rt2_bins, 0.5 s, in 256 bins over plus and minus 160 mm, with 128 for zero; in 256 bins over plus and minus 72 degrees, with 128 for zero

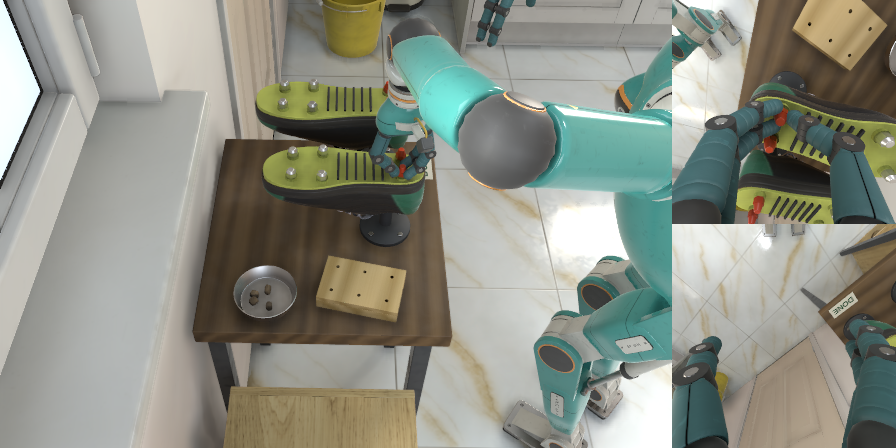R 420 -16 260, 0 0 -100, 0 100 0, 126, tips 0 -75 146, 12 74 147, -12 74 147. L 385 339 176, 0 0 -100, 56 83 0, 3, tips 0 10 145, 12 -9 146, -12 -11 146. Base. Camera -38 994 971, 41 -48 -77, -76 -65 1

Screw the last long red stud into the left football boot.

0 128 128 128 128 128 128 0 128 128 128 128 128 128 128 128 128 129 126 128 128 128 22 255 128 128 128 128 128 128 128 128 128 128 128 128
